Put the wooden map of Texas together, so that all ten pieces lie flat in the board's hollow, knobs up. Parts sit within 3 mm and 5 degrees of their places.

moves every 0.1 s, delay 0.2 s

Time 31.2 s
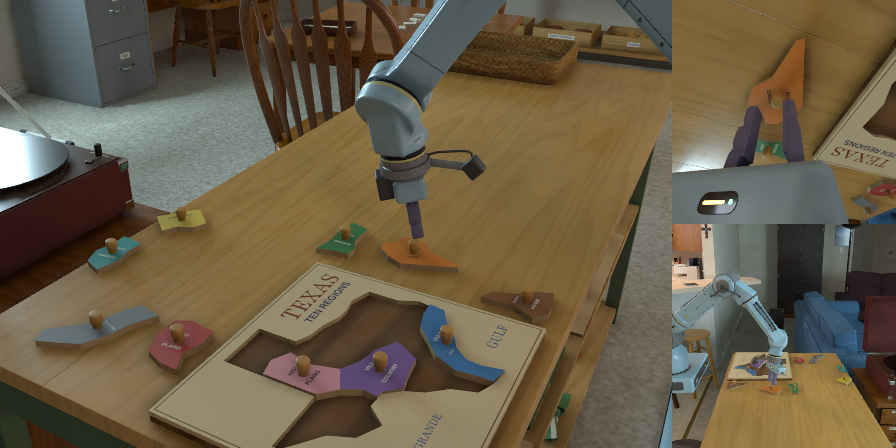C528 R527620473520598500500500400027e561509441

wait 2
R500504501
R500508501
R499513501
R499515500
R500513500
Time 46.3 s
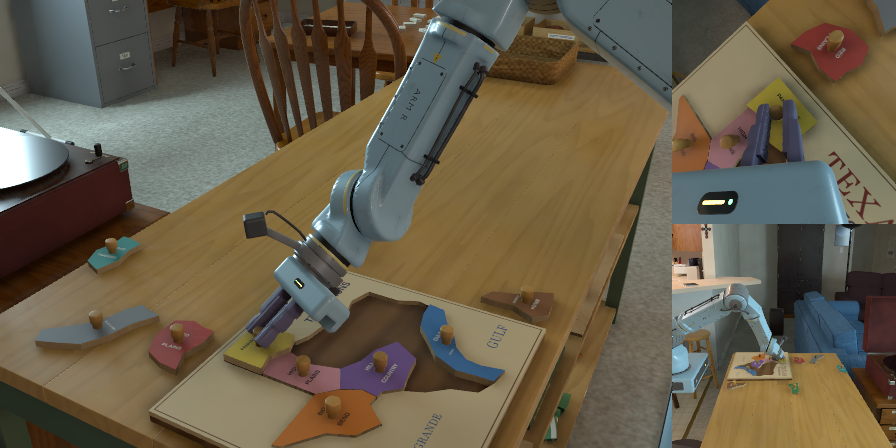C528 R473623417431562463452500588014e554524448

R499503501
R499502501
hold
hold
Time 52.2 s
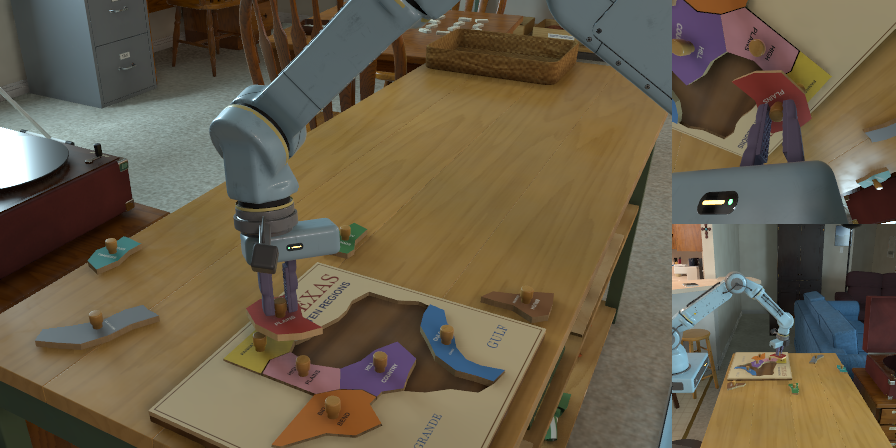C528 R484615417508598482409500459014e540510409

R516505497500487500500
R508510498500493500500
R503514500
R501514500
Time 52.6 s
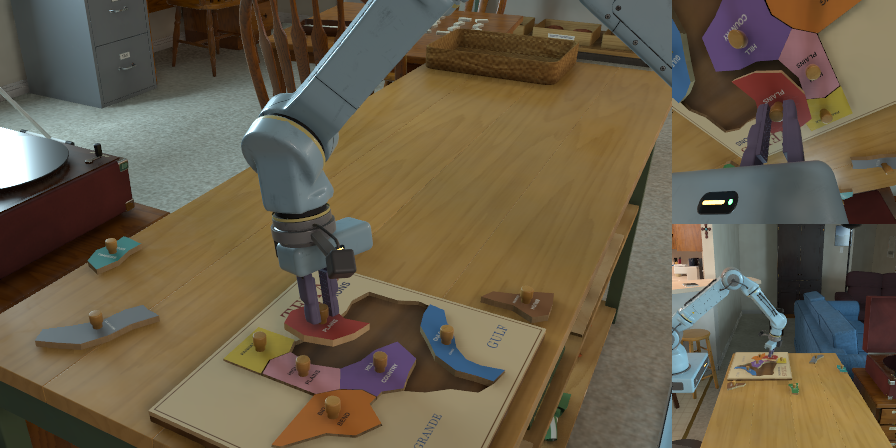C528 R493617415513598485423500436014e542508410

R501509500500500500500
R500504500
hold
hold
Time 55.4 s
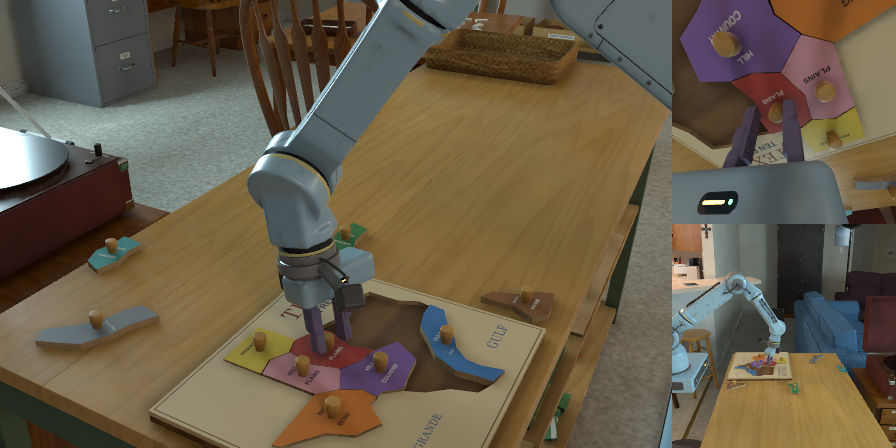C528 R494625414513598485424500435027e539512410

R483484503498510499500
R472492507496519498500
R461498509494527497500
R452501513492533497500
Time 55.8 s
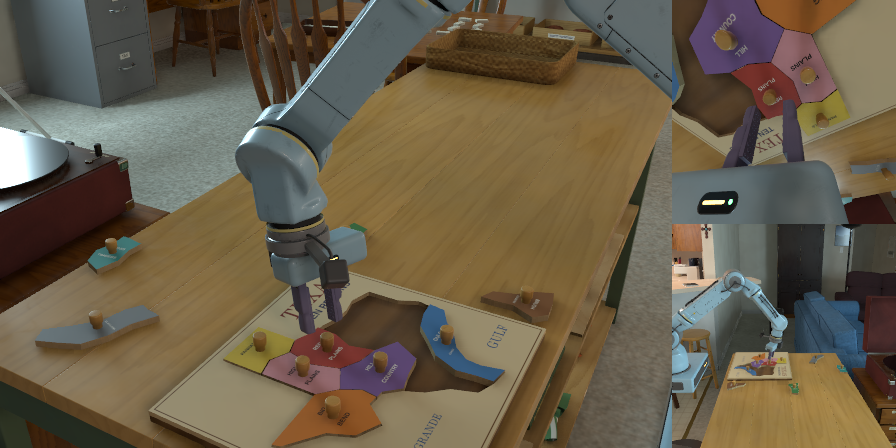C528 R488617415512597481417500444027e539513410

R445500515491537498500
R443500515490539499500
R443500515490540501500
R445501516491539502500
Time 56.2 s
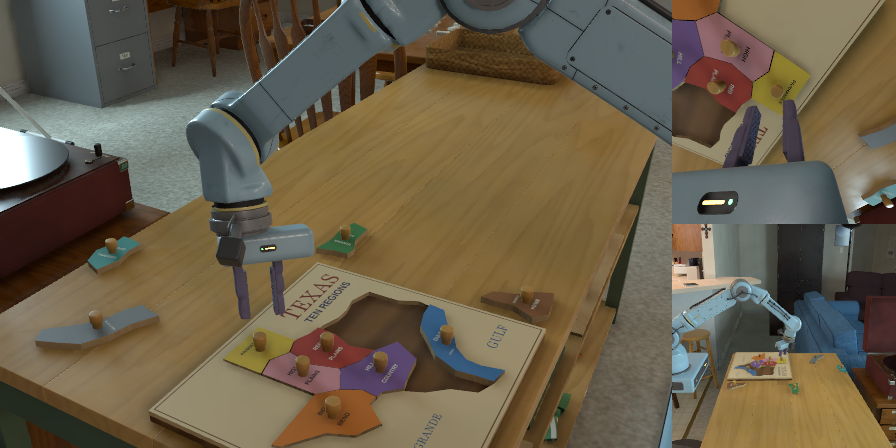C528 R467617420502594466400500492027e530528415

R445500516491539504500
R444501515491540506500
R445501515492540506500
R452502513494535506500
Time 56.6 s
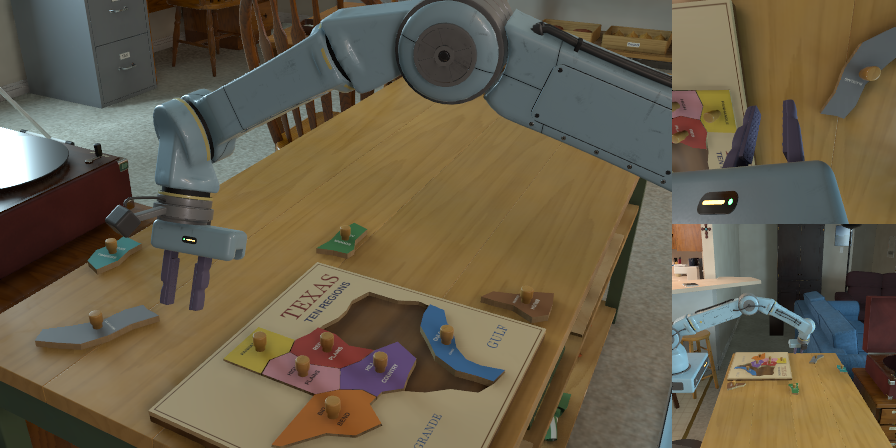C528 R443617426477588459412500548027e525544418

R461504511496528506500
R474505508497520505500
R484505505499512504500
R492502503500506503500
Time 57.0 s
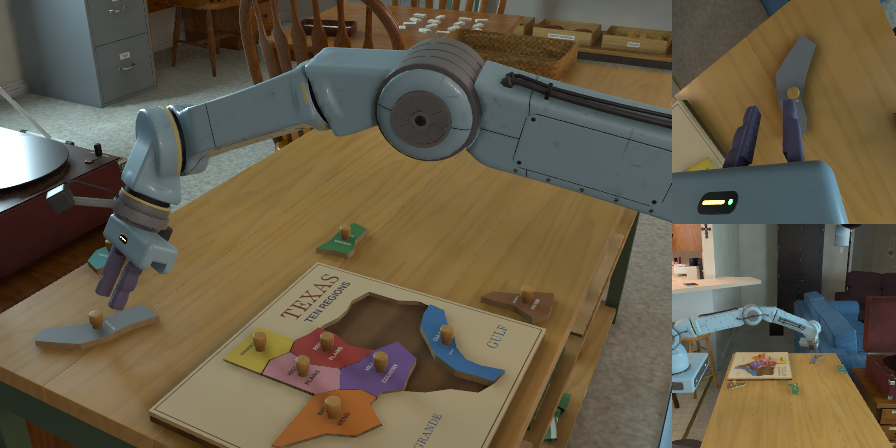C528 R424618431453582468444500583027e521556417

R497501501500502501500
hold
hold
hold
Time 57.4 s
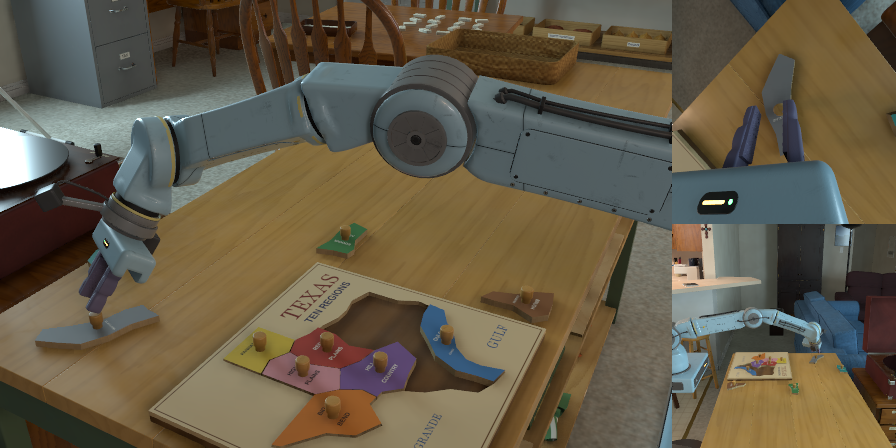C528 R421619432449581471450499587027e521557417

hold
hold
R500500501
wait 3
R501505500
R501509500
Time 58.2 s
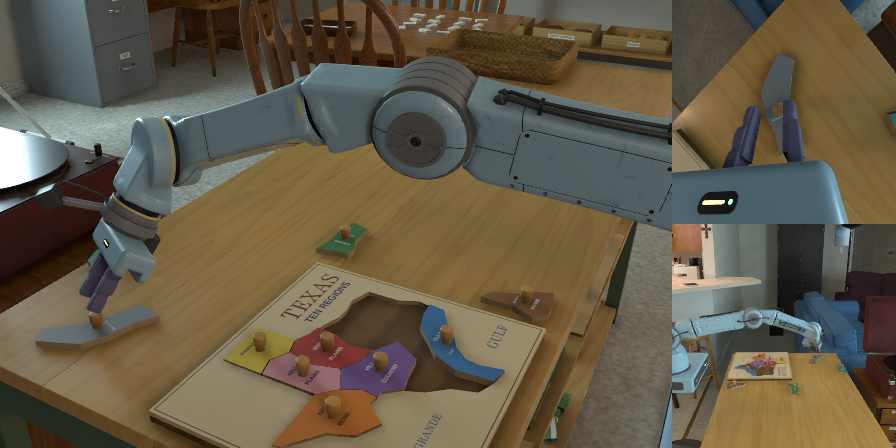C528 R421619432449581471450499587027e521557417

R500514500
R500515500
R500513500
R500509500501500500473
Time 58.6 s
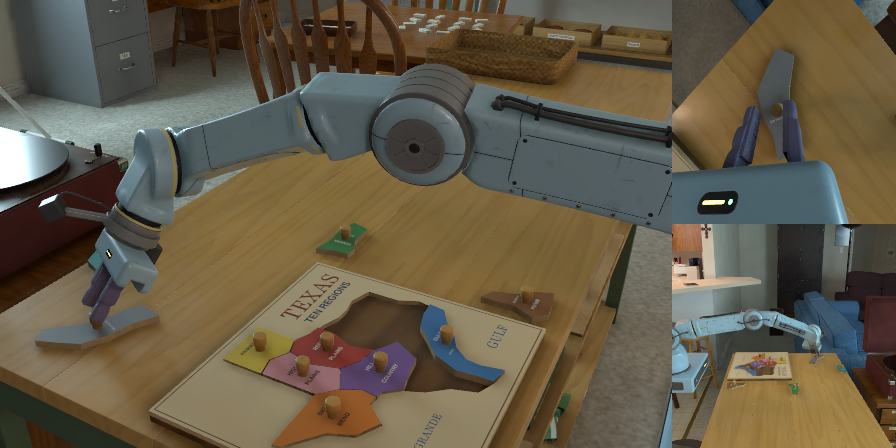C528 R422624432449581471450499587027e520560417

hold
hold
hold
R500499500
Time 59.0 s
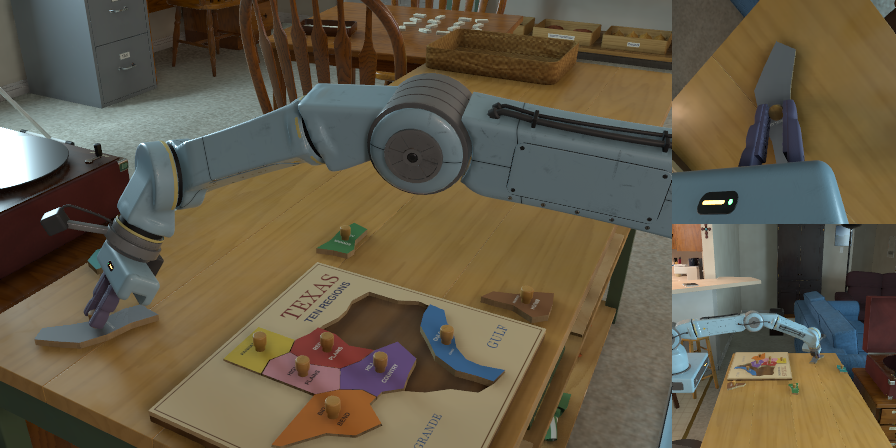C528 R422627432449581472450499587015e520561417

R500493500
R501485500500499500500
R506478499500496500500
R513476499500492500500
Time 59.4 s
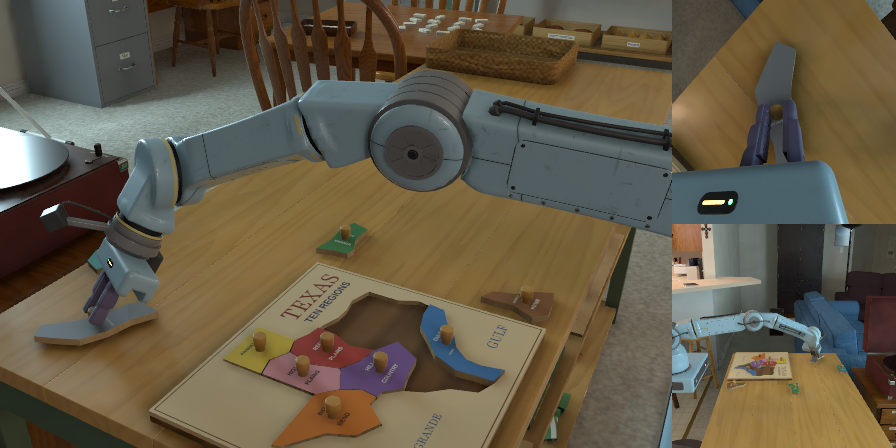C528 R422624432449581471450498586014e521559417

R525479499499486499500
R536485498500478499500
R548492496500471499500
R557497494499466499500
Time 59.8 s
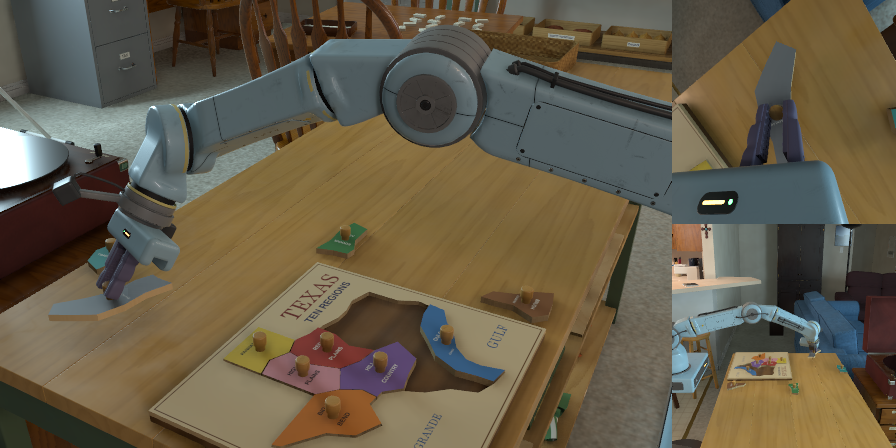C528 R432615432456581462433498574014e525546420

R561499494499463499500
R562500495500462499500
R561501495500463499500e518482516
R563501495500463499500e517482513
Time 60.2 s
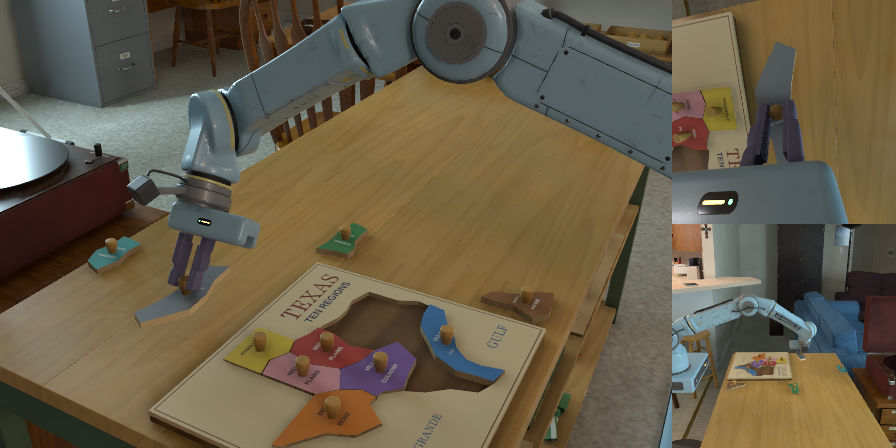C528 R457614430481582445405499531014e533535428

R564500495500463499500
R563500494500462499500
R563500495500463499500
R563501496500464499500
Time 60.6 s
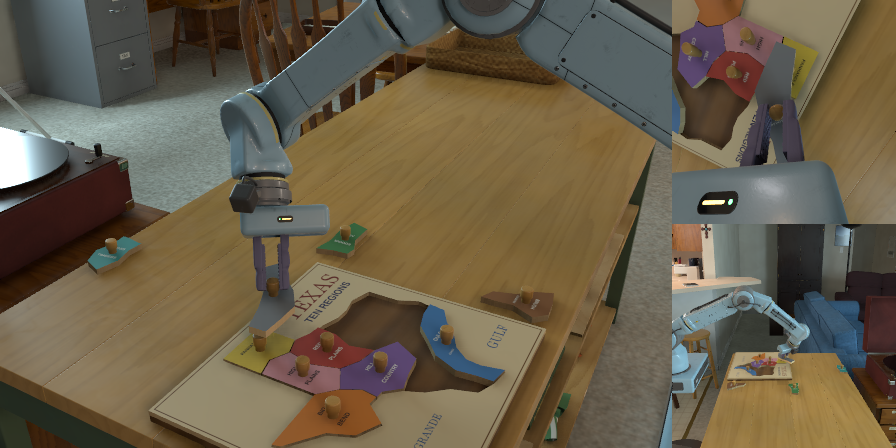C528 R484614427512582444403499477014e540526432

R556500495500467499500
R545501497500473499500
R533503498500480499500
R522505499500487499500
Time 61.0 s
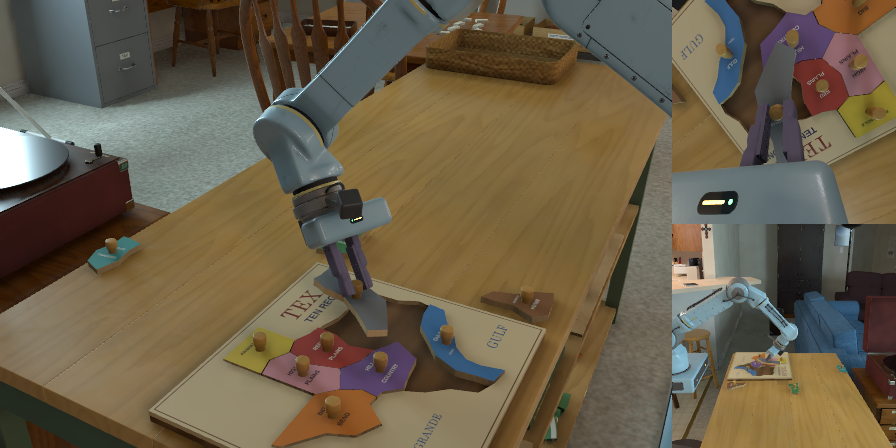C528 R507615425537582456424499435014e545517430

R512511499500493499500
R505515500500497500500
R501513500
R501508500
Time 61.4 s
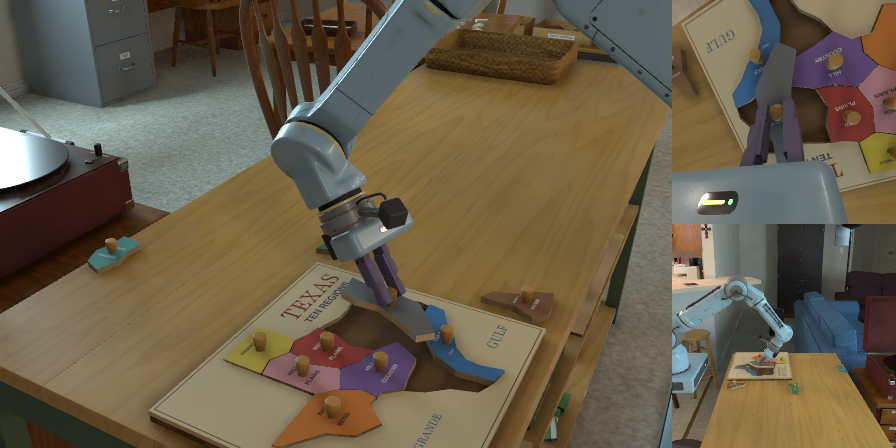C528 R514619425543581461433500426014e545517430

R500504500
hold
R500500500
hold
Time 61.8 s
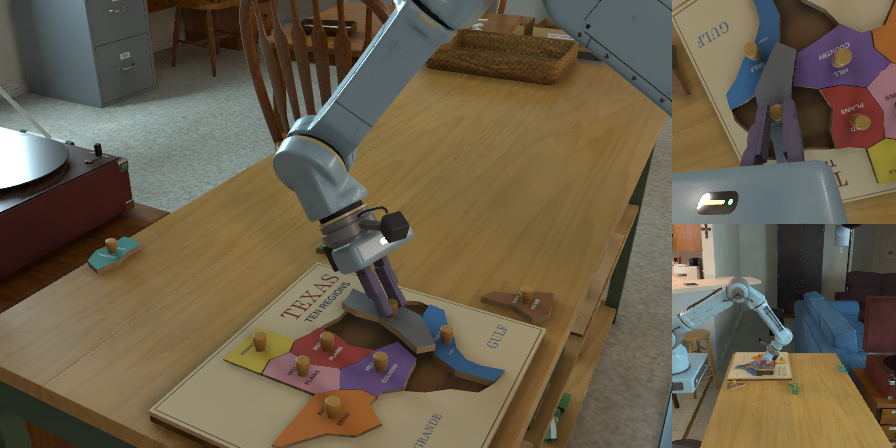C528 R514621425543581461433500426014e544519430

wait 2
R500501500
R500502499500500499500
R500503499
R500504500
R500504500
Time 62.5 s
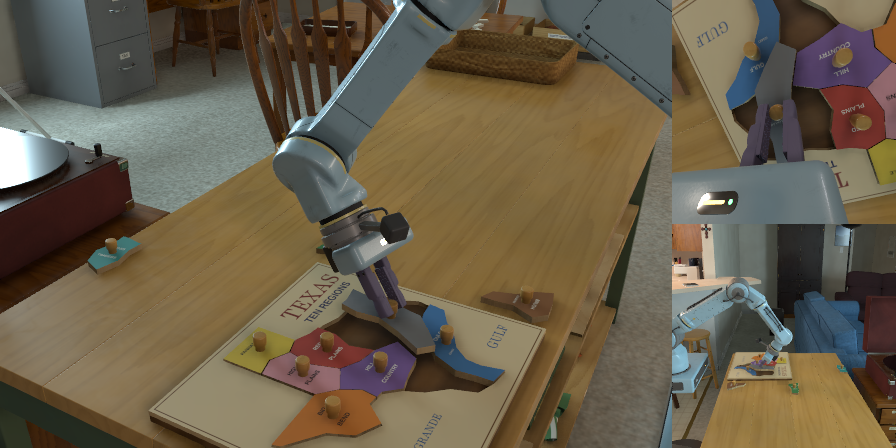C528 R514622425544581461433500426014e544519430

R500503499
R501502499
R501504500
R500505500
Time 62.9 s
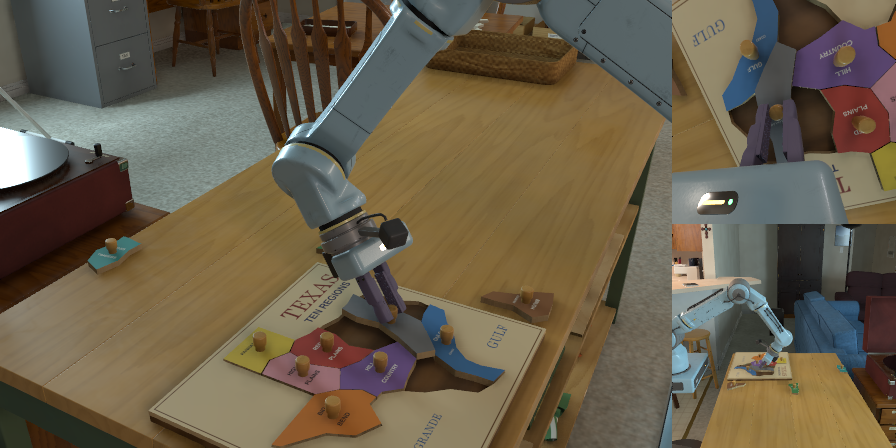C528 R514623425544581461433500426014e543520431

R499504500
R499502499
hold
hold
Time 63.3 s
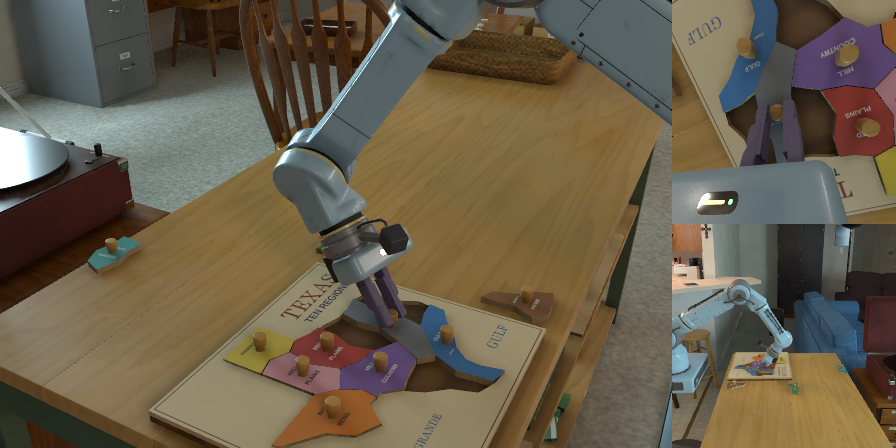C528 R514625425544581461433500426014e543521431

R499501500500500500512
hold
hold
hold
R500495499
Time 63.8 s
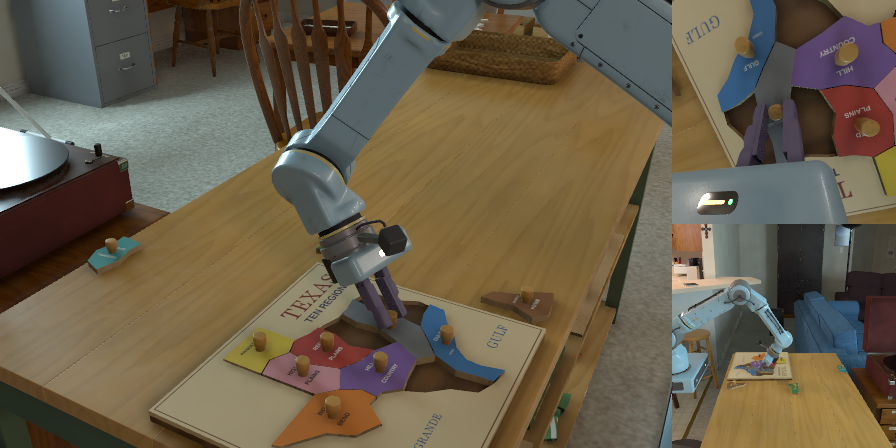C528 R513625425544581461433500426026e542521431

R498486497
R494481499500502500500
R488482504499507499500
R479488512498515499500
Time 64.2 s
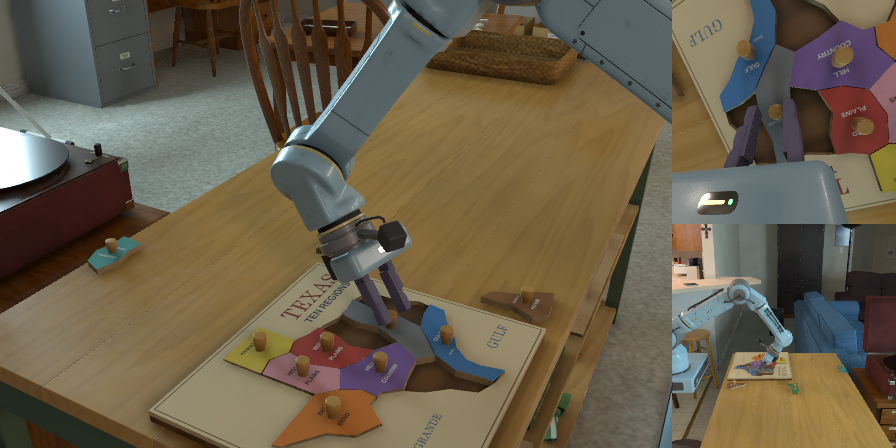C528 R513621424543581461433500426027e544519430

R468495518497523498500
R457500523496531498500
R449501528495537498500
R446500530495539499500
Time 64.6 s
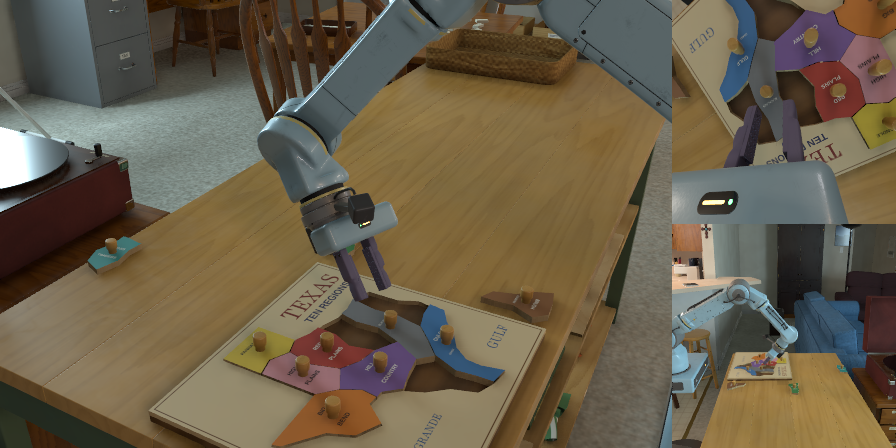C528 R502617430533579448415500447027e542525435

R446500531494540499500
R446501531494541500500
R446501531494541502500
R446500531495541503500
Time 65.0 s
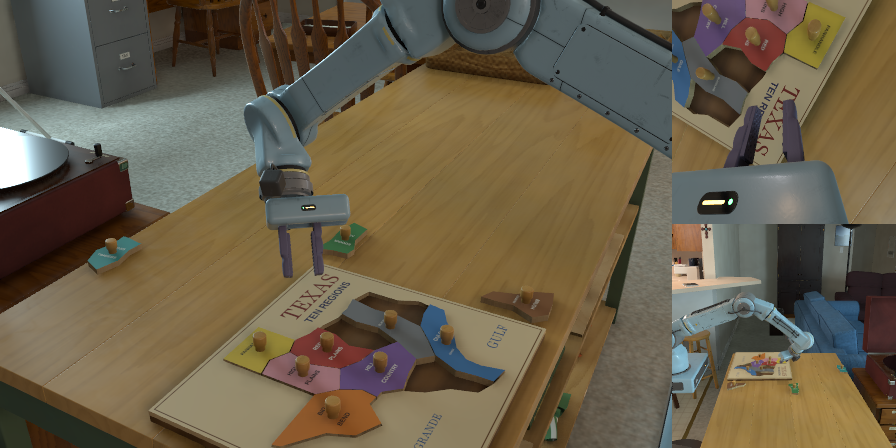C528 R479617442499573432400500502027e540539442

R446500532495541503500
R446500532495541504500e498515504
R446500531496542505500e496512502
R448500531497541505500e493510495
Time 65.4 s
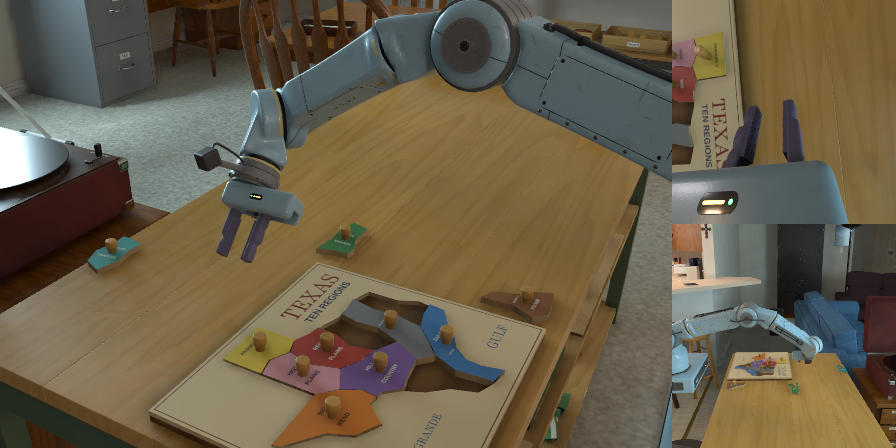C528 R456617456457568440418500558027e538548445

R448500530498541506500
R450501529498540506500
R455501527499537505500
R459501524500534505500
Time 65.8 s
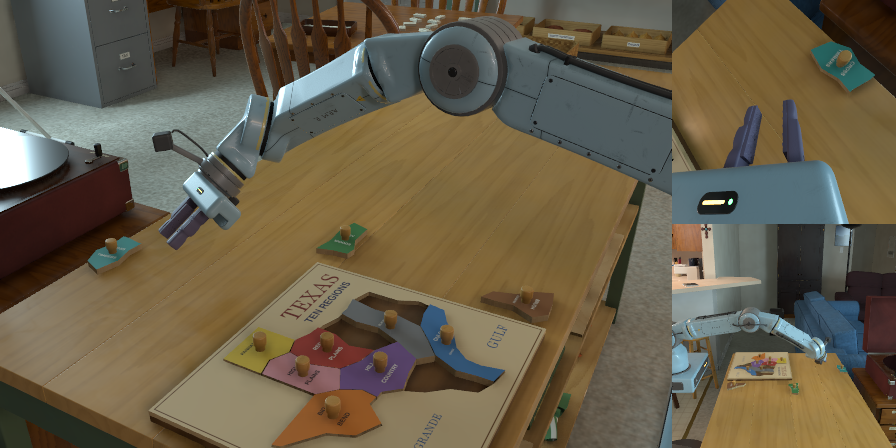C528 R433617468425561472465499594027e534554441

R467502519501527504500
R477504513501519503500
R485505509501512502500
R491505504501507502500
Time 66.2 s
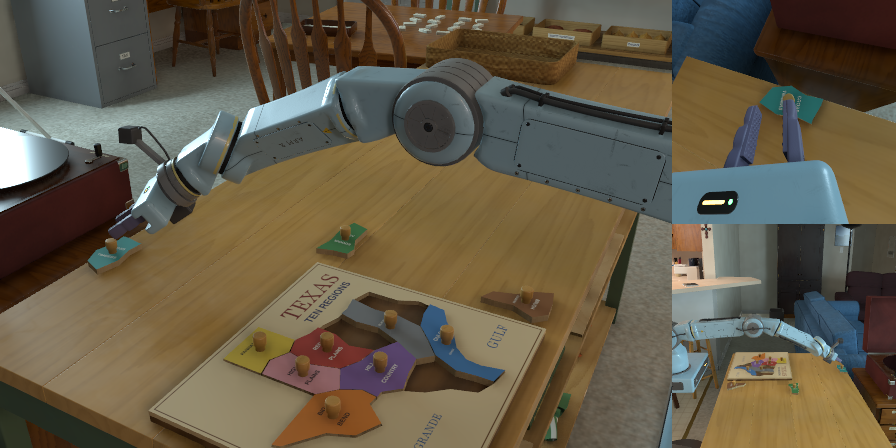C528 R418617478417556507508500600027e526567433

R496503502
hold
hold
hold
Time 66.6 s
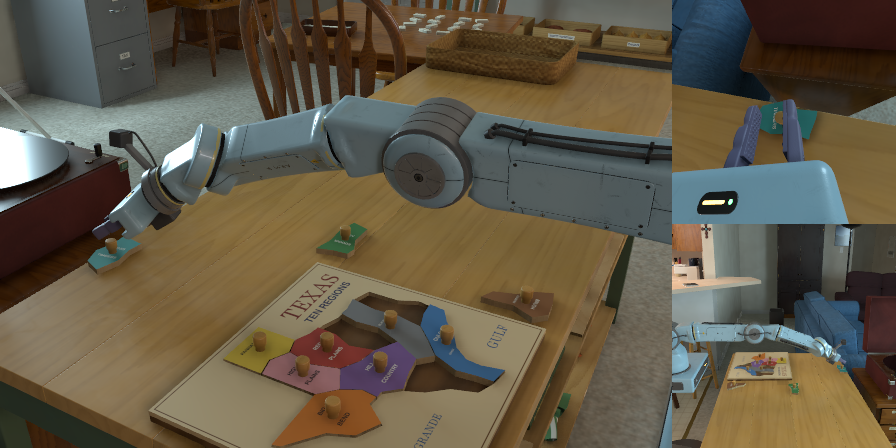C528 R415619479417554514517499599027e525573431

hold
R500504500500501500500
R500509500
R500514499
R500515500
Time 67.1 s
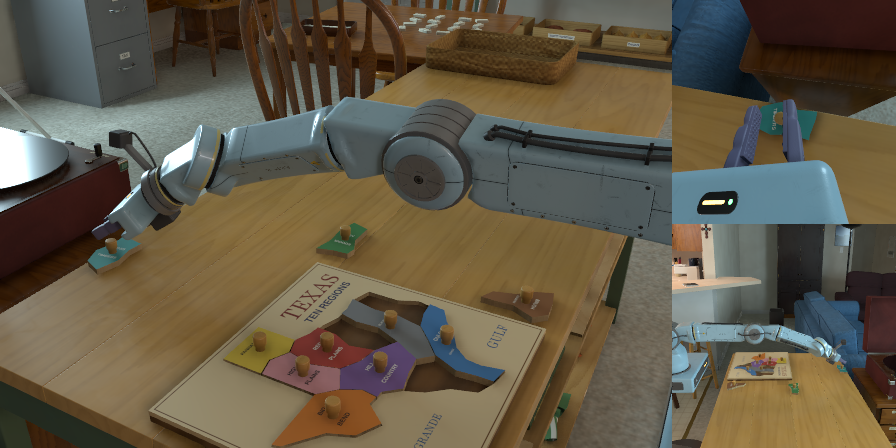C528 R415620479417554515517499598027e525574431

R500513500
R500509500500500500473
R500504500
hold
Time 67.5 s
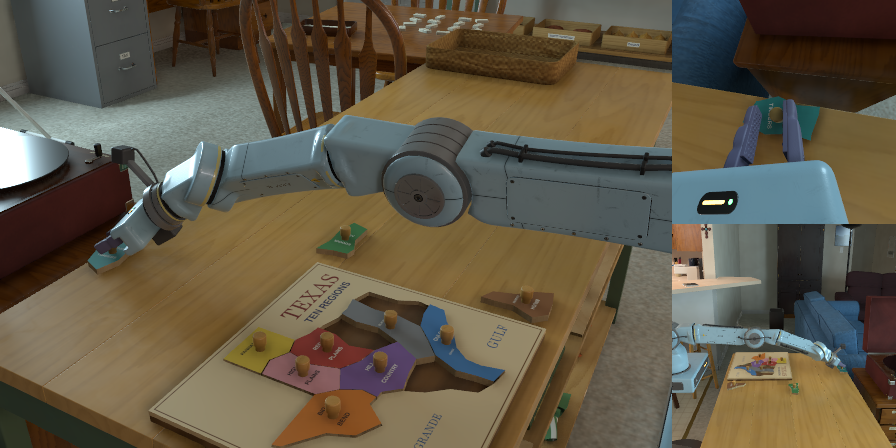C528 R414626479417554515517499598027e526580431

hold
hold
hold
R500499500
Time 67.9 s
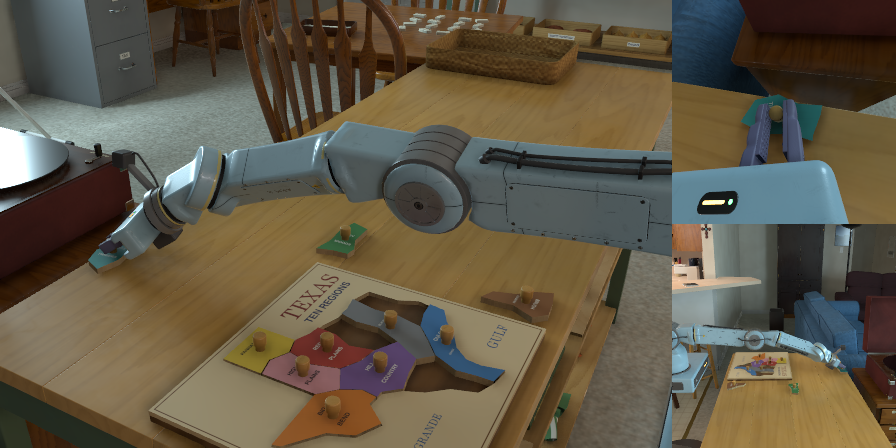C528 R414626479417554515518499598015e526580431

R500493500
R501485500
R503478498500499500500
R506475497500498499500
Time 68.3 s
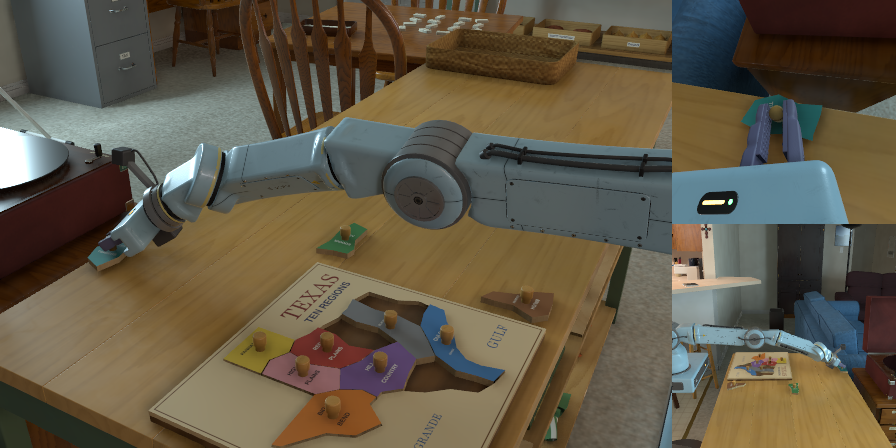C528 R415623479417554515518499598014e525576431

R510478494500495499500
R516485490500493500500
R524493486499489500500
R530497480499485499500
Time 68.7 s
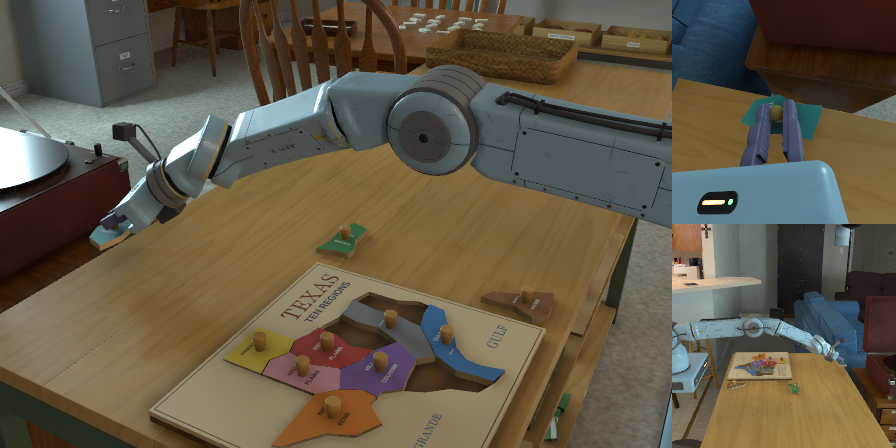C528 R419615477417554510511499599014e528558434

R537499475500482499500
R545500470500479500500
R549499469499477500500
R549501469499476500500
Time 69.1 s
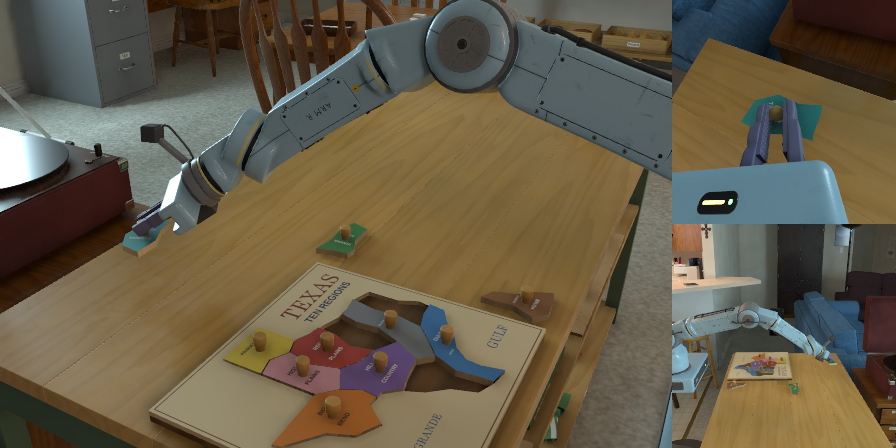C528 R434614466417555489486498599014e541542446

R549501468499476500500
R551501468499477499500
R549501469500477499500
R549502469500476499500
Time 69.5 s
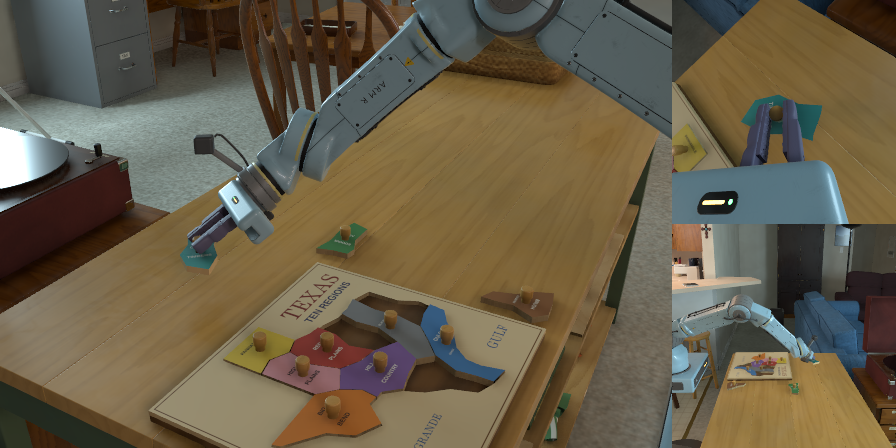C528 R456613453425555462454499589014e553533453

R550502470499477499500
R551502469499477499500
R550502469499477499500
R549501469500477499500
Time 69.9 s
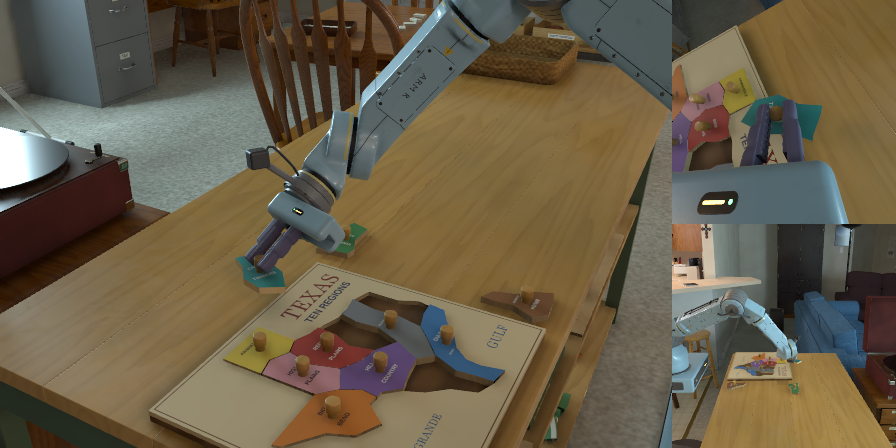C528 R477614439443555439427499568014e561527456

R546501472500479499500
R539502477500482499500
R528504483499486499500
R519506489499491499500
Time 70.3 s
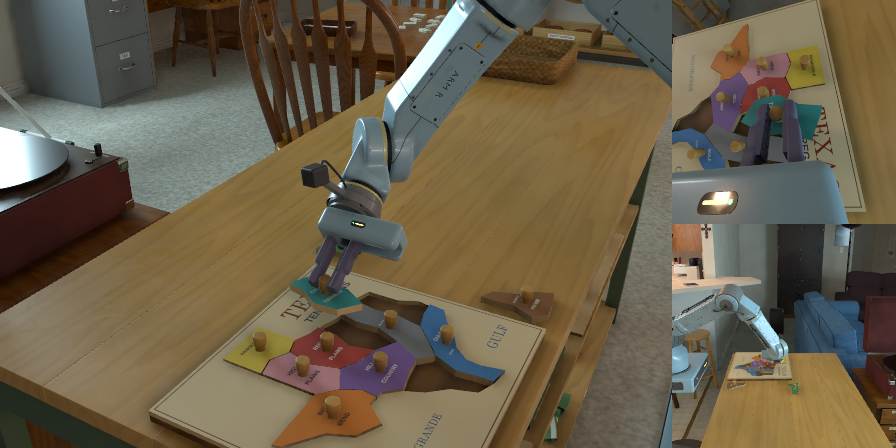C528 R496614426463555425410499543014e565522456

R510511495500495499500
R505515498
R501514500
R500510500
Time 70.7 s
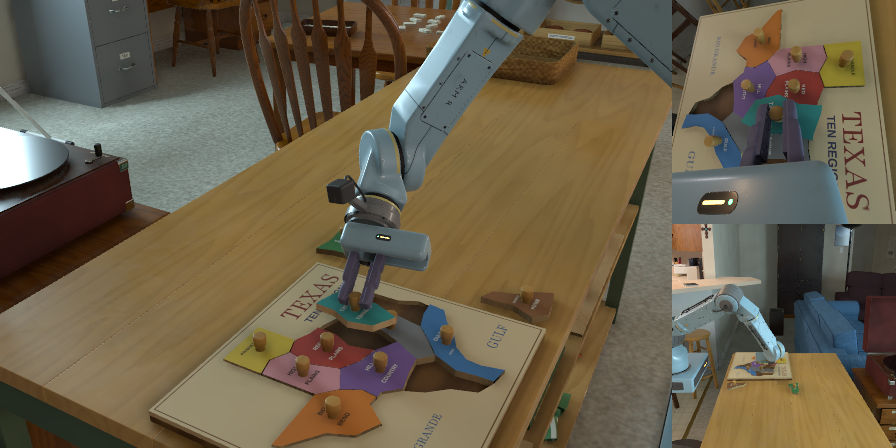C528 R501618423471555422406500534014e564524457

R500505500
hold
hold
hold
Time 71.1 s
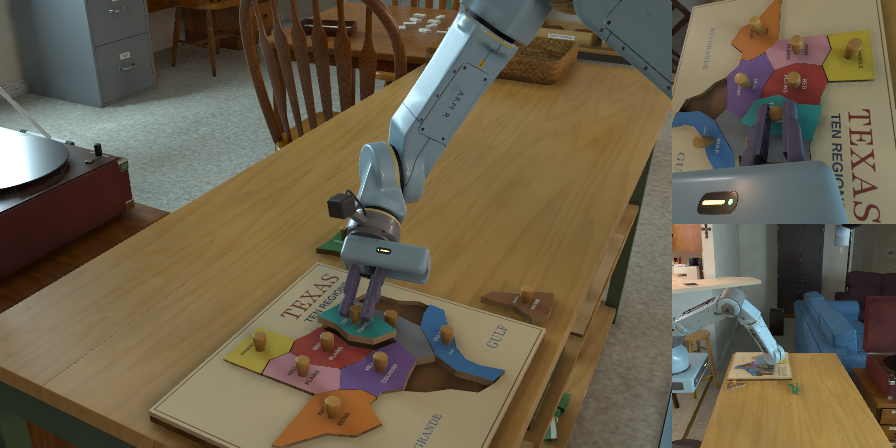C528 R501621423471555422406500535014e564526457

R500500500
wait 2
R500501500
R500502499
R500503498e501505504
R500504499e501505504
R501505500
R501504500
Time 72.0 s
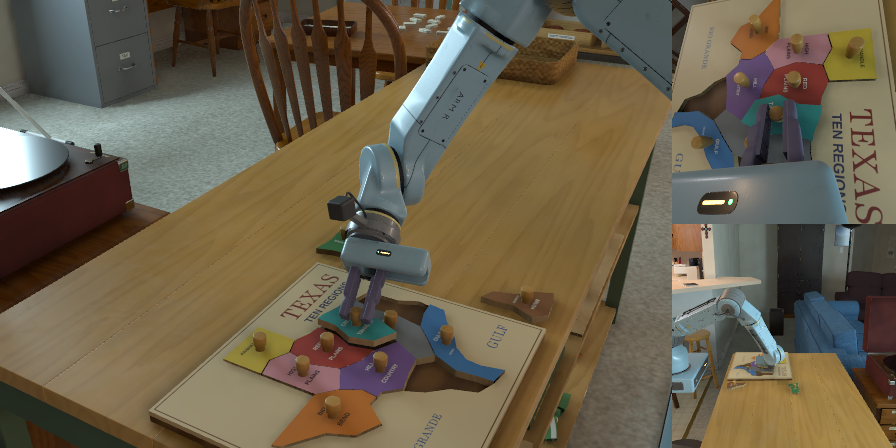C528 R501622422471555422406500535014e564528459

R501503500
R500504500
R500504500
R500504500
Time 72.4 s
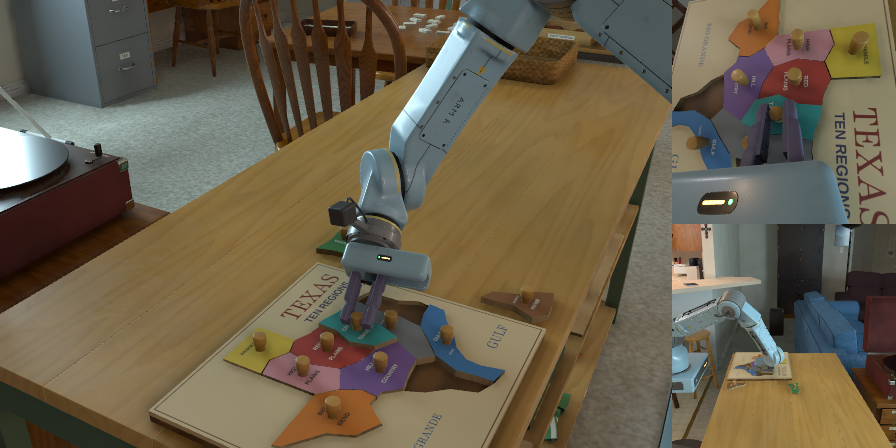C528 R502623423471555422406500535014e564529459

R499503500
hold
hold
R500500500
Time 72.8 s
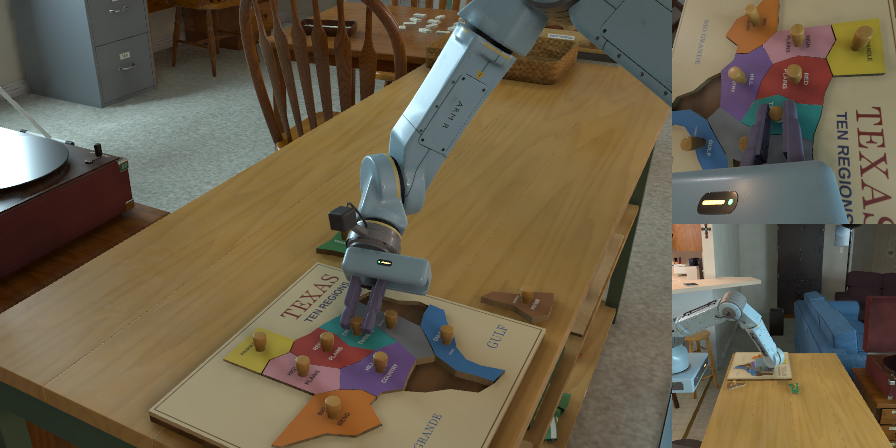C528 R502624423471555422406500535014e563530459

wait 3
R500500500500500500510
R500500500500500500508
hold
hold
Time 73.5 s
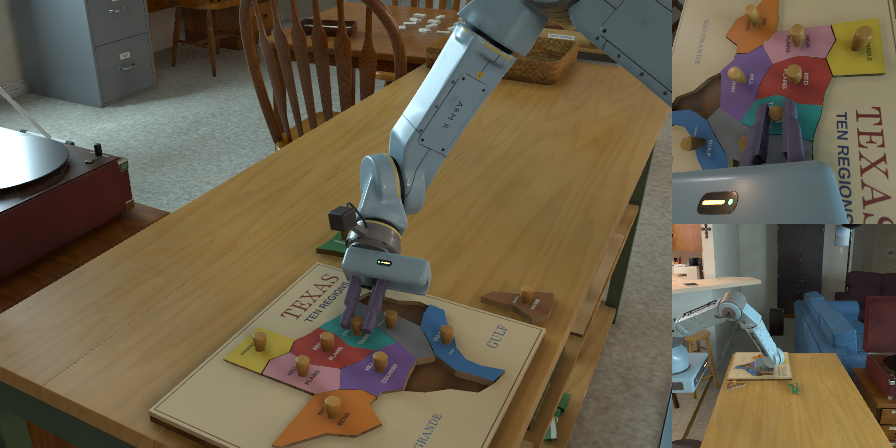C528 R502624422471555422406500535024e563529459

R499498500
R498489501
R498482503
R499483509503499499500
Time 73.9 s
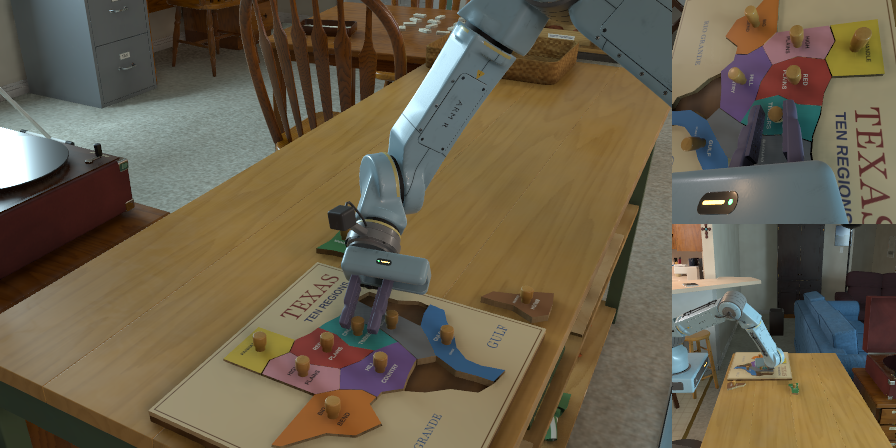C528 R501622423471555422406500535023e564528459

R499489518506499498504
R498494530510500497500
R498498541514500495500
R498500550517500494500
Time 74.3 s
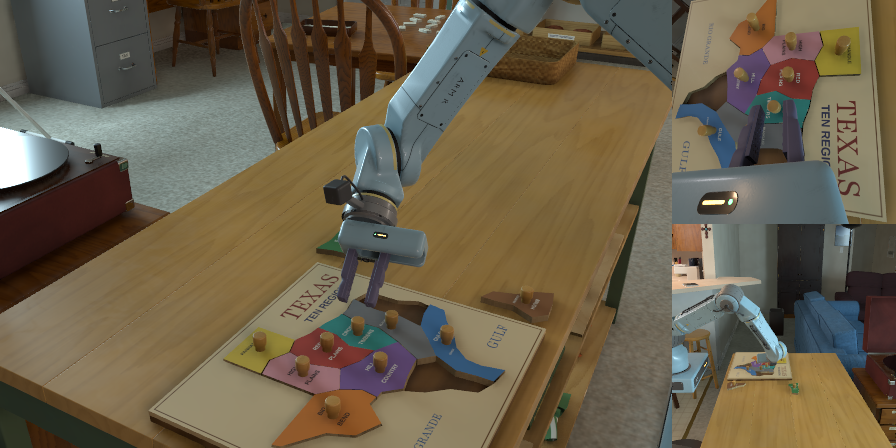C528 R501617431473563427406499534027e564522455

R498501557519500493500
R499501560520500493500
R498500559520500493500
R498500559520500493500
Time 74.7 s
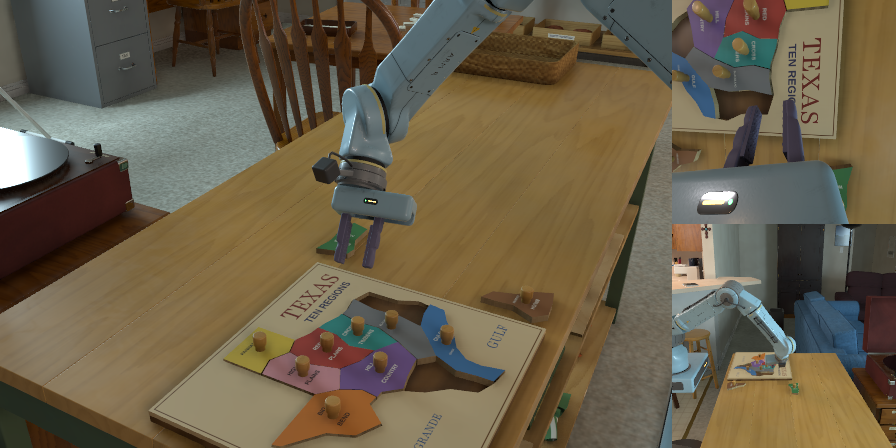C528 R500617454480582446406500534027e561519450

R498501559520501493500
R498504551518501493500
R499508540514500495500
R499510527510500497500
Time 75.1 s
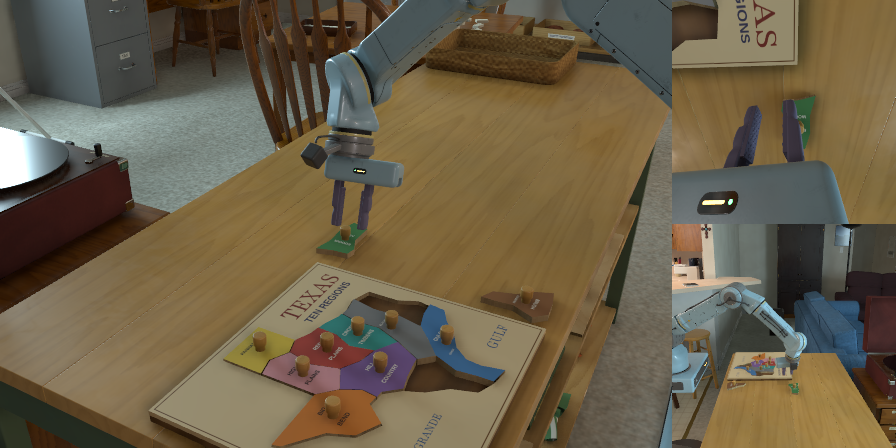C528 R499617478489595471406500534027e555522447

R500509516506500498500
R499505507503500499500
R500502503
hold
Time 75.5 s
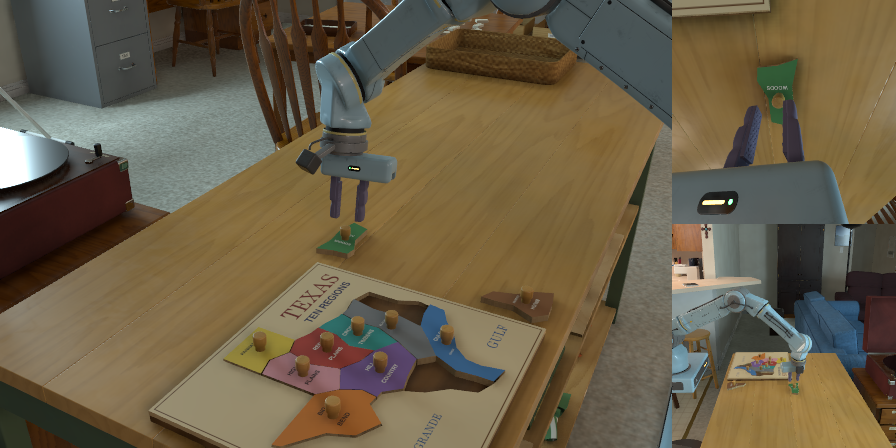C528 R499620487493598481406500534027e552526448

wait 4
R500500499
hold
R499500499
hold
R500500500
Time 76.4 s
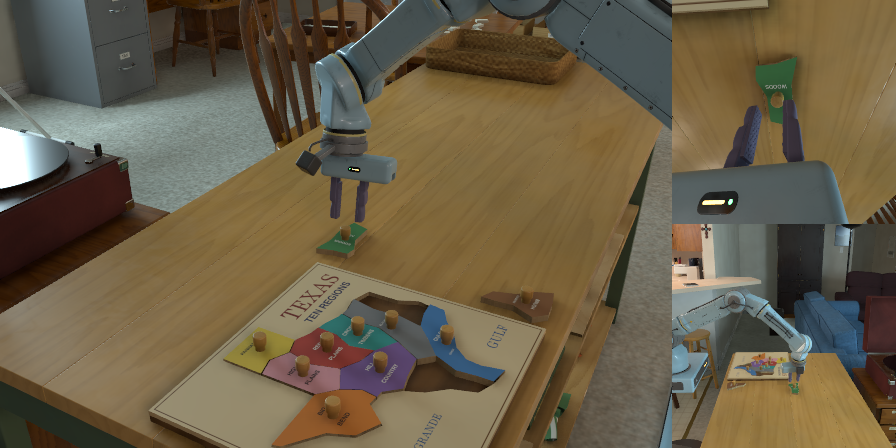C528 R499620486493598481406500534027e552526448

hold
R500502500
R500506499
R501511499
R501515500
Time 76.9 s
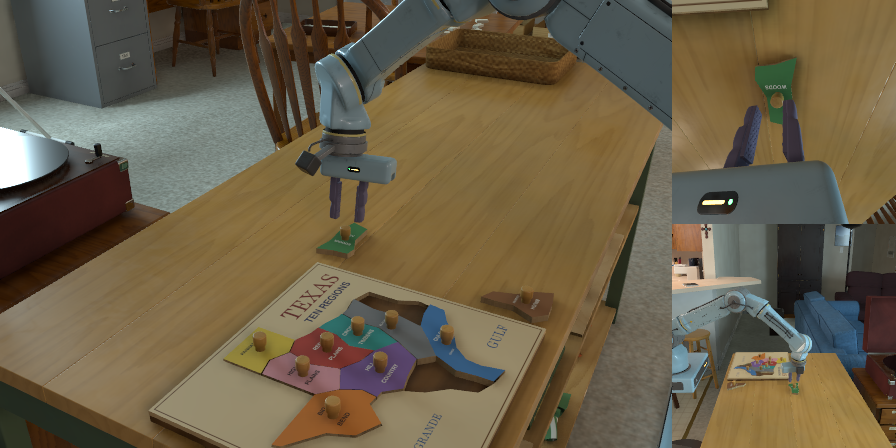C528 R499621486493598481406500534027e552527448

R500514501
R499510500500500500473
R500506500
hold
